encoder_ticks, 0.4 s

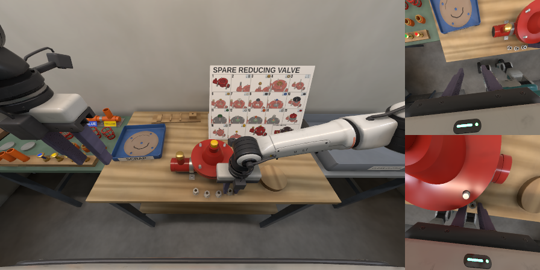R joints 86 32 -112 118 -105 70 -91, 343 -109 28, 0 0 -100, 0 -100 0, 30. L joints 103 67 -79 128 -72 105 -117, 329 270 278, 0 0 -100, 0 -100 0, 55. Torso joints 396. Base. Head 0 48. Camera 149 0 563, 67 0 -74, 0 -100 0
3023,2412,770,3390,850,2848,1017,30,3215,2814,1152,3504,1234,3240,721,55,396,0,0,2048,2048,2594

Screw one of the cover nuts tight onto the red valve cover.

3011,2408,763,3382,834,2839,1019,30,3215,2814,1152,3504,1234,3239,721,55,396,0,0,2048,2048,2594
